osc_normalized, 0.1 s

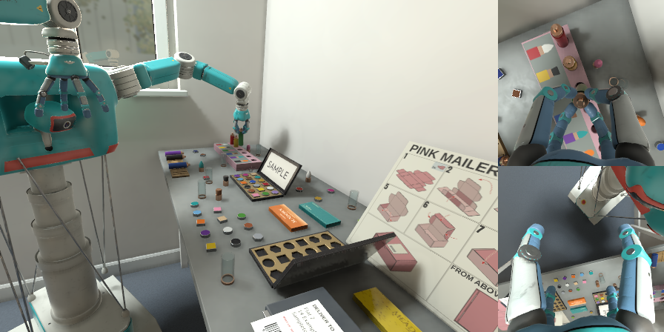R 288 26 307, 0 0 -100, 0 100 0, 126, tips 0 -73 123, 72 0 123, 0 72 123, -72 0 123. L 186 792 137, -23 26 -94, 11 96 24, 20, tips 0 16 121, 17 0 121, 0 -17 121, -17 0 121. Base. Camera 1032 -211 402, -58 74 -33, 78 63 4

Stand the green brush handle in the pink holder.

[0.000, 0.000, 0.000, 0.000, 0.000, 0.000, -1.00, 0.000, 0.000, 0.000, 0.000, 0.000, 0.000, 0.000, 0.000, 0.000, 0.000, 0.000, 0.000, 0.001, 0.002, -0.004, 0.000, 0.000, 0.000, 0.92, 0.000, 0.000, 0.000, 0.000, 0.000, 0.000, 0.000, -0.009, 0.000, 0.000, 0.000, 0.000, 0.000, 0.000, 0.000]
